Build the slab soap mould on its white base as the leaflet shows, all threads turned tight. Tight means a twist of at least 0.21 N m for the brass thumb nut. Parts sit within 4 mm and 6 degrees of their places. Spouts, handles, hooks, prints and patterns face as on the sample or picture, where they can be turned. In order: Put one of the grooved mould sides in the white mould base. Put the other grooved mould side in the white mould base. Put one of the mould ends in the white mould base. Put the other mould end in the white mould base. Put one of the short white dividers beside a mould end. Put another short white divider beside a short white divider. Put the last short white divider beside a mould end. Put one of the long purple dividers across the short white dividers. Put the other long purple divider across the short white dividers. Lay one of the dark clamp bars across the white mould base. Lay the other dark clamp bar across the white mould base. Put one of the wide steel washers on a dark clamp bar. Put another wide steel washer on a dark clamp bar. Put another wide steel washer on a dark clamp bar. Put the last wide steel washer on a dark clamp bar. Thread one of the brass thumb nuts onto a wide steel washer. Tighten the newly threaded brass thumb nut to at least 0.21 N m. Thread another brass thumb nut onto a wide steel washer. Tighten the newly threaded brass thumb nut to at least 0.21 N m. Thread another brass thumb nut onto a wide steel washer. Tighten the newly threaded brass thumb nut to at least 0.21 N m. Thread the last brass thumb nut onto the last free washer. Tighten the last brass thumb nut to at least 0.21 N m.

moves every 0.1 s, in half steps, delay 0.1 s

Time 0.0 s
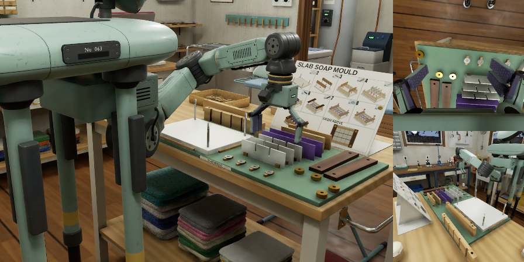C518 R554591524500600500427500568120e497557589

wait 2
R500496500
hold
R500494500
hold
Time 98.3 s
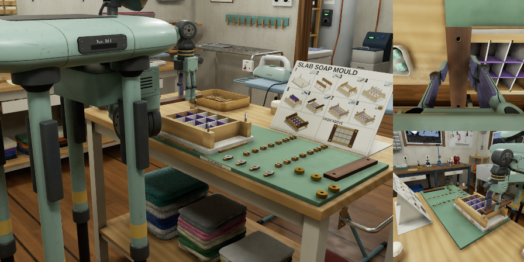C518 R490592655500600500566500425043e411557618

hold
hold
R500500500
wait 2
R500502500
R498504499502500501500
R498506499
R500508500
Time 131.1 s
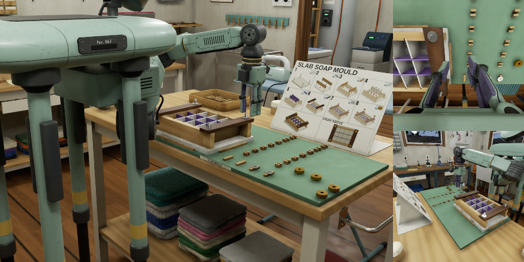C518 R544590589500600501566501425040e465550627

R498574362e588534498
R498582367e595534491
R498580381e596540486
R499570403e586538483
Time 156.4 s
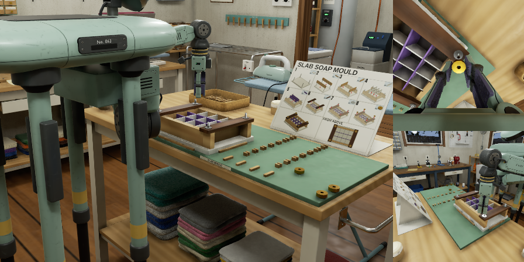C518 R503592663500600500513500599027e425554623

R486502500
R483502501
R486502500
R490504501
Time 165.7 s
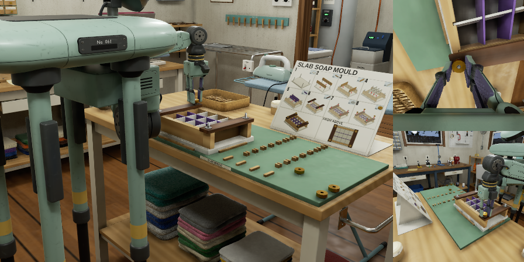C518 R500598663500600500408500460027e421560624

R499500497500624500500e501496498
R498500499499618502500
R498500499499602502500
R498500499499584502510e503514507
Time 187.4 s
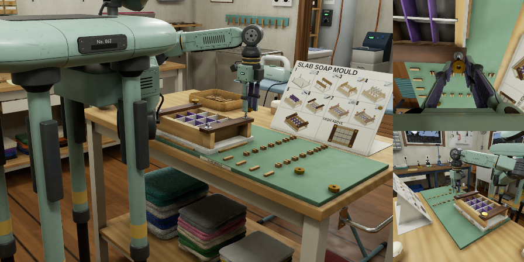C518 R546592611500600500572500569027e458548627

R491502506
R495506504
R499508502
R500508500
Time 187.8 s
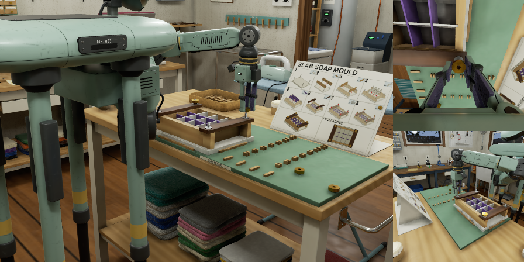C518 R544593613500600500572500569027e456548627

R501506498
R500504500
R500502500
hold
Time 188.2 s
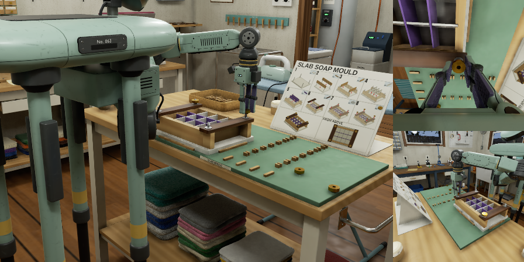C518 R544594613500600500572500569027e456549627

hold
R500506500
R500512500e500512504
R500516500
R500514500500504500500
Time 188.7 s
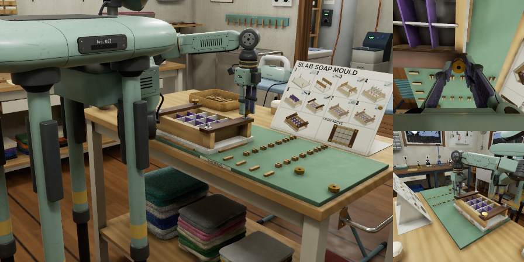C518 R544596613500600500572500569027e456549627

R500508500500528500500
R500504500500558500500
R500504500500590500500
R500504500500612500500
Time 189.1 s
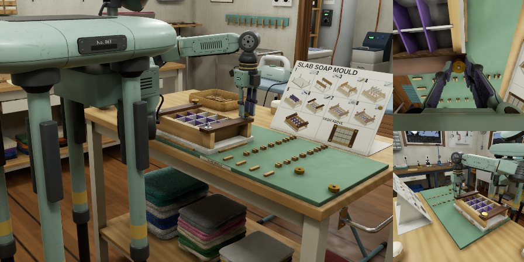C518 R544597613500600500584500554027e457553629

R501504498500624500500
R501504498500628500500e506522509
R501504498500626500500e504514505
R501502498500628500500e500500500
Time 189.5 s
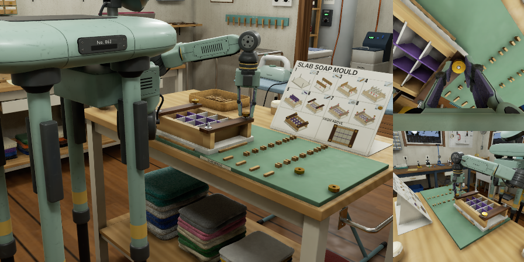C518 R544597613500600500597500477027e459559631

R501502498500626500500e502504501
R501502498500626500500e498496499
R501502498499626502500e502504501
R499502497499626502500e498496499
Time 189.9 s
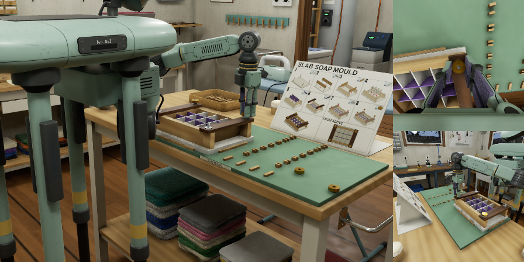C518 R544597613500600500544500410027e459559631

R499502497500626500500e502504501
R499502497500626500500e498496499
R499502497500626500500e501508503
R499502497500624500500e498496499
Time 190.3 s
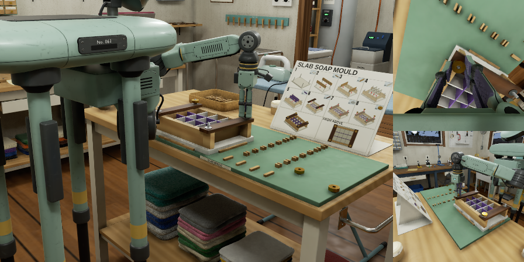C518 R545597613500600500468500405027e459559631

R499502497502624501500e502502501
R498502499502624501500e498496499
R498502499500624500500e502504501
R498502499500626500500e497496498
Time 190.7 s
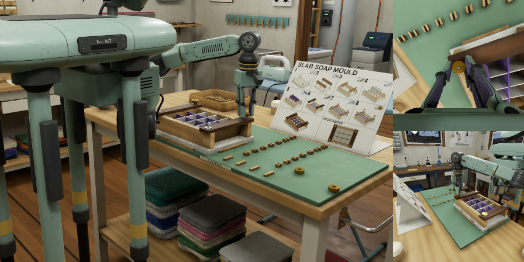C518 R544597613500600500404500473027e459559631

R498502499500626500500e502504501
R498500499500624500500e498498499
R498500499500626500500e501506503
R497500501500624500500e498496499
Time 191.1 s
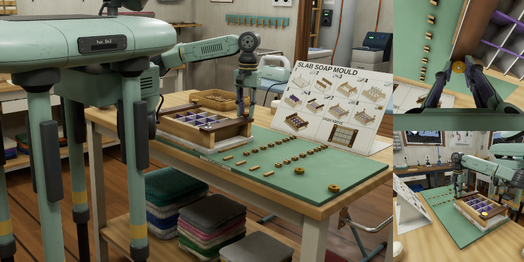C518 R544597613500600500418500557027e458559631

R500500500500606500500
R500500500500580500510
R500500500500548500500
hold
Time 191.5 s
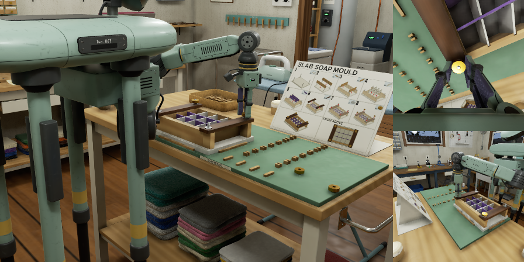C518 R544597613500600500478500597027e459561632

hold
hold
hold
R500500500500472500500e494482494
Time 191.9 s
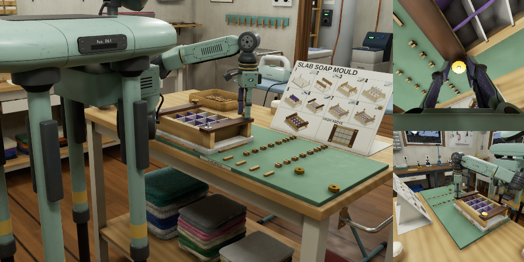C518 R544597613500600500486500599037e459562632

R502500501500440500500
R502500501500410500500
R500500500500392500500
R500500500500380500500
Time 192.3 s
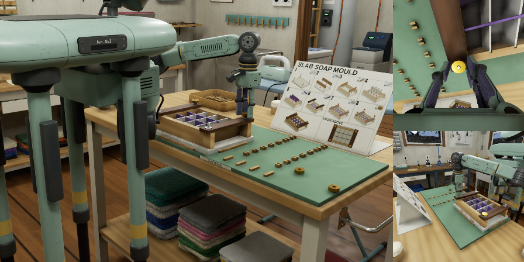C518 R544598613500600500444500583037e458557631

R500498500500376500500e491470488
R500500500500378500500e495482492
R500500500500380500500e498496499
R500500500500378500500e497494498
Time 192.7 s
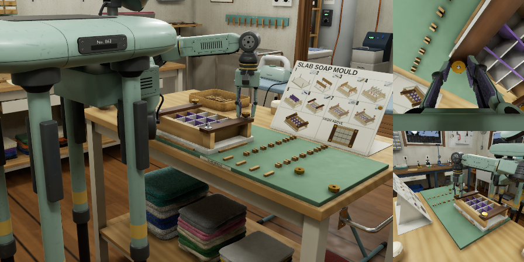C518 R544597613500600500403500522037e456551628

R500500500500380500500e499504502
R499500502500378500500e498500499
R500500500500380500500e501506503
R500500500500378500500e497496498
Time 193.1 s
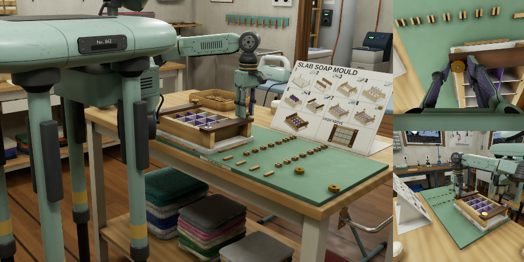C518 R544597613500600500426500432037e456551628

R500500500501380498500e500500500
R499500502500378500500e497502501
R500500500500378500500e499502502
R500500500500380500500e498498499
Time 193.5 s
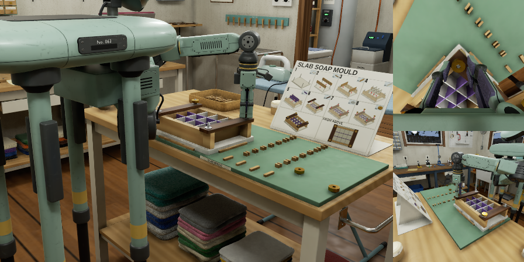C518 R544597613500600500502500400037e456551628

R500500500500378500500e498496499
R500500500500378500500e499504502
R500500500500376500500e498498499
R501500498500380500500e501506503
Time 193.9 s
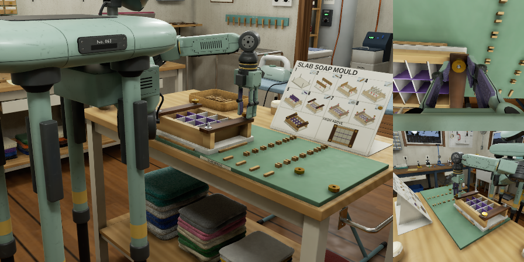C518 R544597613500600500577500436037e456551628

R500500500500382500500e498492496
R500500500500394500500e498498499
R498500499500416500463e499504502
R501500498500454500500
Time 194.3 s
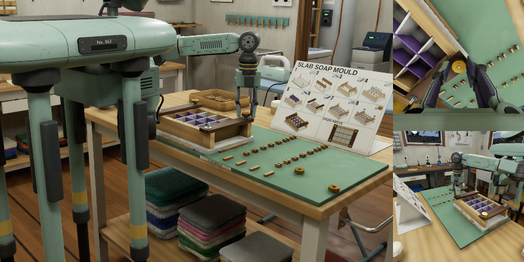C518 R544597613500600500600500509037e456550628

R500500500500490500500
R500500500500530500500
R498500499500562500500
R498500499500592500500
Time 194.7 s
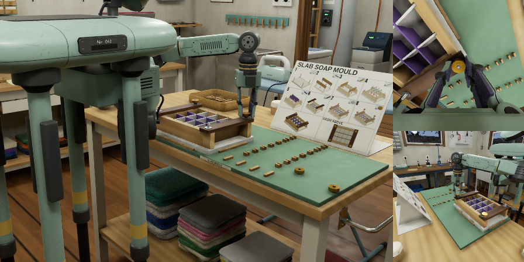C518 R544598613500600500600500508027e456552629

R498500499500610500500
R498500499500624500500
R498500499500626500500e507520507
R500500500500628500500e502502501
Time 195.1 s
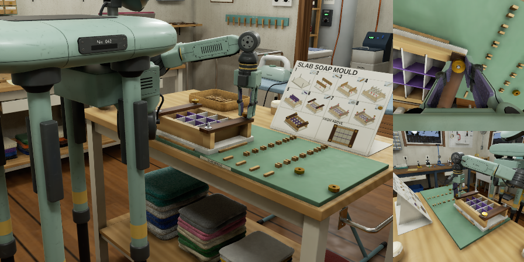C518 R544598613500600500578500437027e458559631

R500500500500626500500e499492497
R500500500502626501500e500500500
R500500500500624500500e500500500
R500500500500622500500e500500500
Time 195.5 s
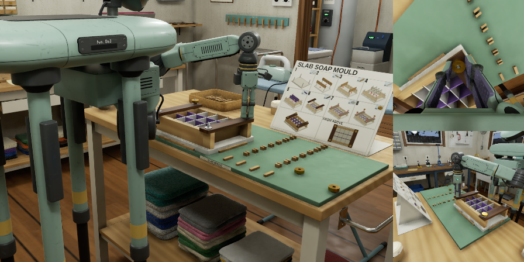C518 R544598613500600500501500400027e458559631

R500500500500622500500e500500500
R500500500500624500500e500500500
R501500498500624500500e500498500
R501500498500624500500e503508502
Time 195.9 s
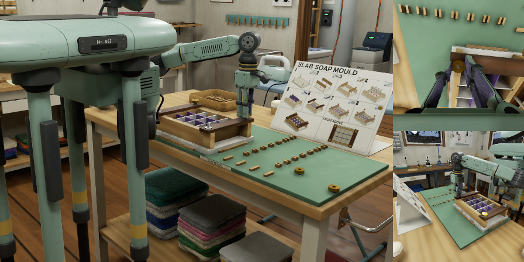C518 R544598613500600500425500434027e458559631

R501500498500624500500e500502500
R501500498500622500500e502504501
R499500497500624500500e498494499
R499500497500626500500e499504502
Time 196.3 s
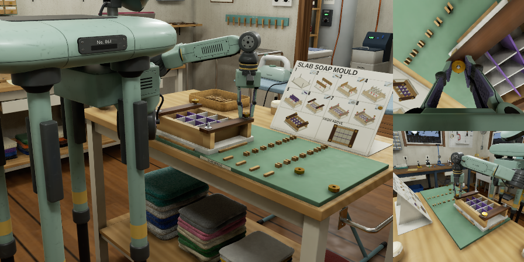C518 R544598613500600500401500514027e459560631

R499500497500626500500e498496499
R499500497500622500500e502504501
R499500497500620500500e497494498
R499500497500606500500
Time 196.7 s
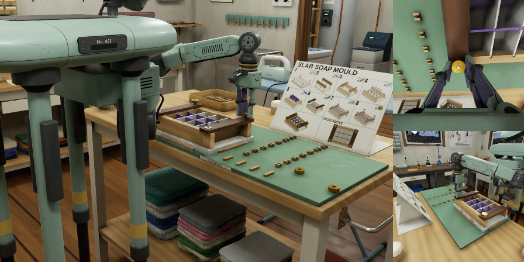C518 R544598613500600500448500585027e459560631

R499500497500580500510
R499500497500548500500
R498498499500520500500
hold
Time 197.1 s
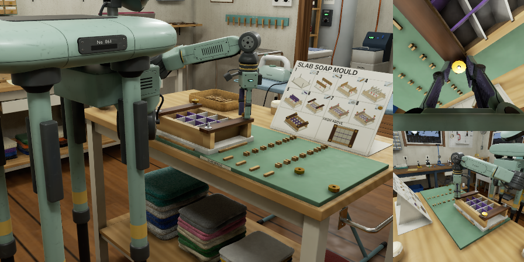C518 R544598613500600500493500600037e460562632

R500500500
hold
hold
R500500500500470500500e493484496
R500500500500438500500
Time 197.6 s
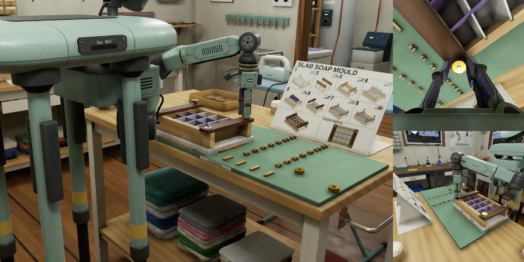C518 R544598613500600500493500600037e460562632

R500498500500408500500
R502500501500388500500
R502500501500378500500e486452482
R499500502501374498500e490468486
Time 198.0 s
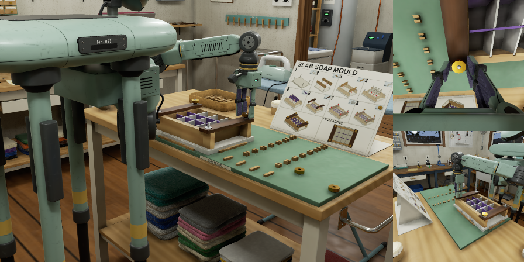C518 R544598613500600500440500580037e458556630

R499498502501378498500e493484493
R500500500498376499500e499504502
R500500500498376499500e499494497
R500500500500376500500e500502500
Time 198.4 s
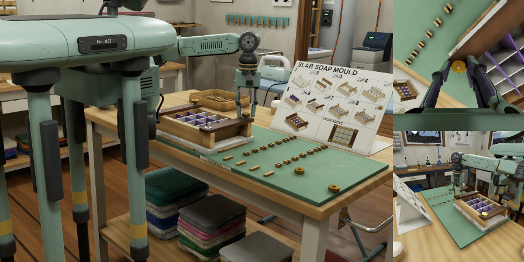C518 R544598613500600500400500495037e456551628

R499500502500374500500e499494497
R500500500500376500500e501504503
R500500500500376500500e499502502
R500500500500374500500e500502500
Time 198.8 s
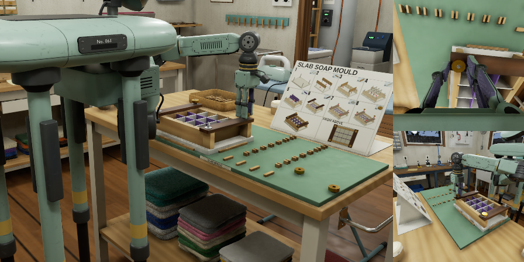C518 R544598613500600500440500420037e456551628

R500500500500374500500e499504502
R498500499500374500500e498496499
R498500499500374500500e500500500
R499500502500374500500e498494496
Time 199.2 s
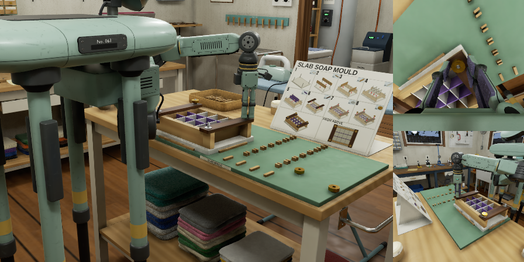C518 R544598613500600500524500403037e456551628

R500500500500376500500e502504501
R500500500500376500500e500500500
R501500498500374500500e499502502
R500500500500380500500e501504503
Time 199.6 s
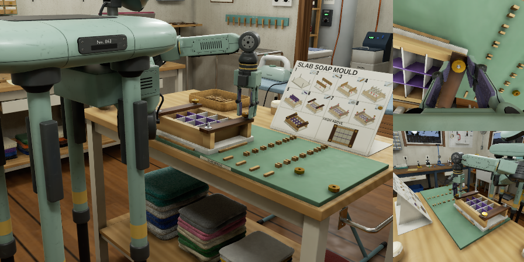C518 R544598613500600500585500447037e456551628

R500500500500394500500e501506503
R500500500500414500463
R500500500500450500500
R500500500500488500500
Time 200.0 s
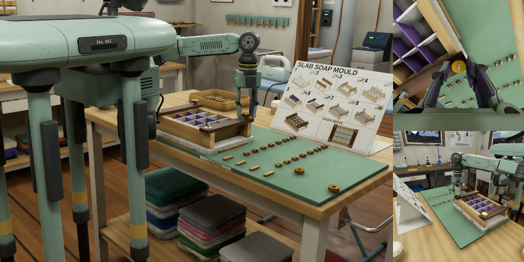C518 R544598613500600500598500519036e456551628

R500500500500530500500
R498500499500562500500
R498500499500594500500e510542518
R498500499500614500500
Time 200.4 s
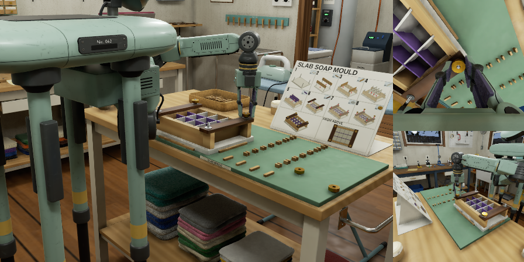C518 R544598613500600500600500499027e456552629

R498500499500624500500
R498500499500626500500e507520507
R498500499500626500500e505512503
R498500499500628500500e498496499
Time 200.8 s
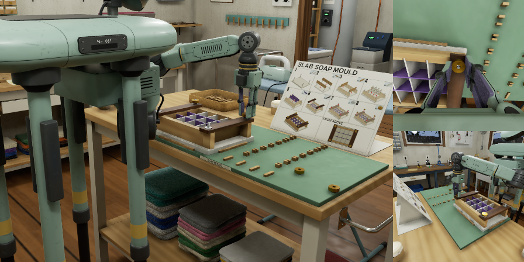C518 R544598613500600500566500425027e458560631

R498500499502628501500
R498500499502626501500e499492497
R498500499500626500500
R500500500502628501500e497494498
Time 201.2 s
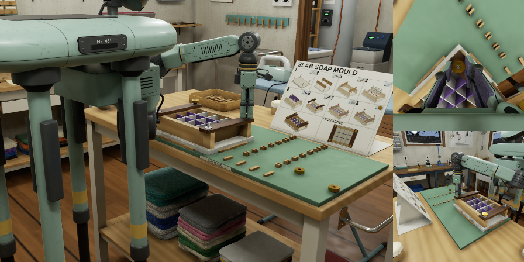C518 R544598613500600500495500400027e459560632

R500500500502626501500e500500500
R500500500502624501500e498488496
R500500500500626500500e502504501
R500500500500624500500e498496499
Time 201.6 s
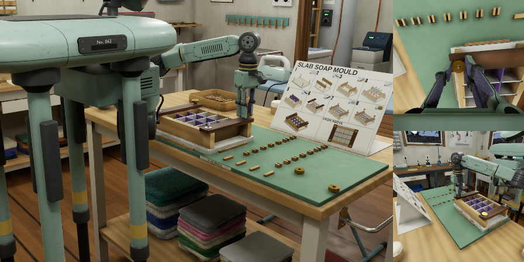C518 R544598613500600500414500450027e459560631

R500500500500626500500e503506502
R500500500500626500500e498494499
R500500500500626500500e502504501
R500500500500626500500e497494498
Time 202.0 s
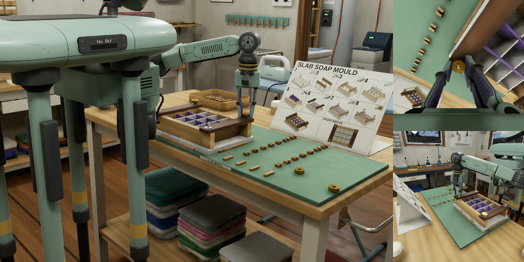C518 R544598613500600500406500534027e459560632

R500500500500626500500e502506501
R501500498500620500500e504514505
R501500498500604500500e499504502
R499500497500584500510e498496499
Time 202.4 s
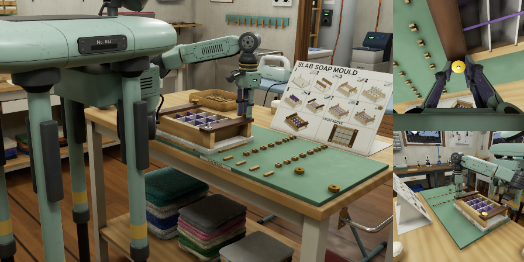C518 R544598613500600500464500593027e459561632

R499500497500548500500
hold
hold
hold
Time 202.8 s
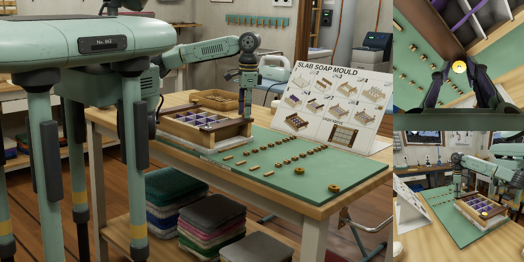C518 R544598613500600500493500600037e459561632

hold
R501500503500472500500
R501500503500442500500
R500500500500412500500
R500500500500394500500
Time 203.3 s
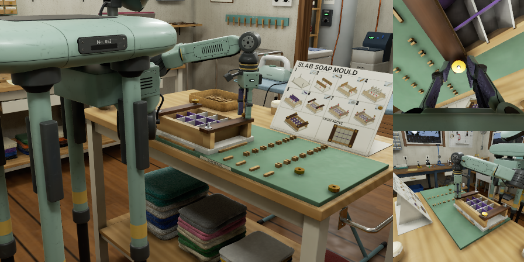C518 R544598613500600500474500597037e459559631

R500500500501384498500e486452482
R500500500501384498500e490468486
R500500500500382500500e495484492
R500500500498380499500e501508503
